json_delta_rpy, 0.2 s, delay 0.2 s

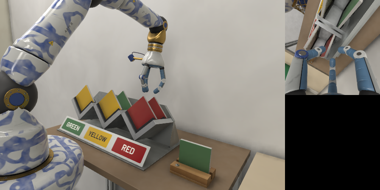R 536 54 220, -19 -4 -98, 96 21 -19, 37, tips 0 -29 146, 22 13 146, -22 13 147. Base. Camera -1 -549 381, 62 75 -22, 77 -64 2

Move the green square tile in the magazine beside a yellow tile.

{"arm": {"position": {"x": -10.4, "y": 42.4, "z": -2.7}, "rotation": {"roll": -0.1, "pitch": 0.8, "yaw": 0.5}, "grip": 0.25}}
